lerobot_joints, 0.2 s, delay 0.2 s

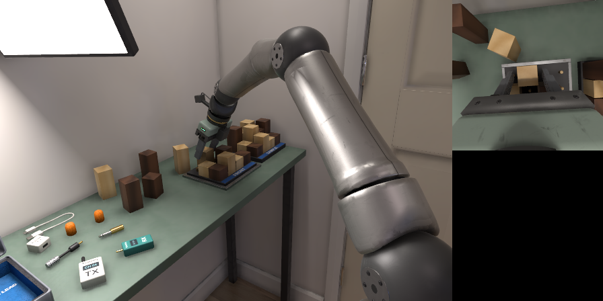R joints 37 46 7 70 14 44 -42, 673 -349 69, 44 1 -90, 1 -100 -1, 60. Torso joints 365. Base. Camera 19 384 462, 57 -73 -37, -80 -60 -5
{"j1.pos": 37.3, "j2.pos": 46.2, "j3.pos": 7.2, "j4.pos": 69.7, "j5.pos": 13.6, "j6.pos": 43.5, "j7.pos": -42.1, "grip.pos": 55, "t1.pos": 364.7, "forward.pos": 0.0, "left.pos": 0.0, "turn_left.pos": 0.0}

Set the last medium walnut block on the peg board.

{"j1.pos": 37.7, "j2.pos": 42.1, "j3.pos": 7.5, "j4.pos": 70.4, "j5.pos": 13.3, "j6.pos": 46.9, "j7.pos": -42.3, "grip.pos": 55, "t1.pos": 364.8, "forward.pos": -0.2, "left.pos": 0.0, "turn_left.pos": 0.0}
